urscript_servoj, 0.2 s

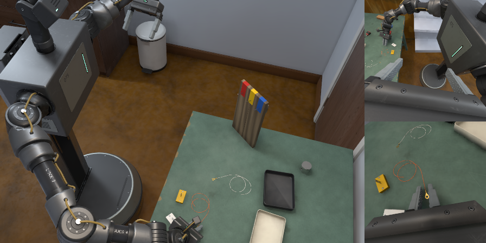R joints 70 48 -90 66 -36 24 -127, 659 -337 819, 36 61 -71, 86 -51 -1, 16. L joints 104 55 -49 124 -66 57 -91, 333 175 1279, -22 -74 -64, -94 34 -6, 110. Torso joints 722. Camera 687 -810 2041, -11 61 -78, 98 19 1
servoj([1.2158, 0.8420, -1.5787, 1.1434, -0.6232, 0.4247, -2.2148]) # right
rq_move(219) # right
servoj([1.8217, 0.9642, -0.8558, 2.1683, -1.1462, 0.9887, -1.5877]) # left
rq_move(0) # left
set_torso([0.722])

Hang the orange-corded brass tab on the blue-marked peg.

servoj([1.2094, 0.8339, -1.5802, 1.1324, -0.6161, 0.4254, -2.2178]) # right
